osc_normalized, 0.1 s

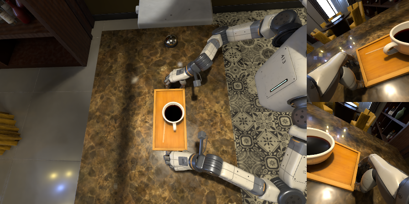R 481 -40 930, 7 21 -98, 99 -13 4, 52, tips 5 16 123, 16 84 125, 4 81 125, -12 82 121, -27 84 109. L 478 291 935, 6 -19 -98, -100 -9 -4, 54, tips 15 -13 125, 21 -81 125, 4 -81 125, -12 -82 122, -27 -84 109. Camera 503 318 1739, 11 -33 -94, -99 -3 -10

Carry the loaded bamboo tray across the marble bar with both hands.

[0.061, -0.004, 0.024, -0.001, 0.005, 0.007, -0.10, 0.000, 0.000, 0.000, 0.000, 0.000, 0.000, 0.000, 0.000, 0.000, 0.000, 0.000, 0.000, 0.000, 0.000, 0.000, 0.058, -0.004, 0.020, 0.000, 0.000, 0.000, -0.17, 0.000, 0.000, -0.006, 0.000, 0.000, 0.000, 0.000, 0.000, 0.000, 0.000, 0.000, 0.000, 0.000, 0.000, 0.000]
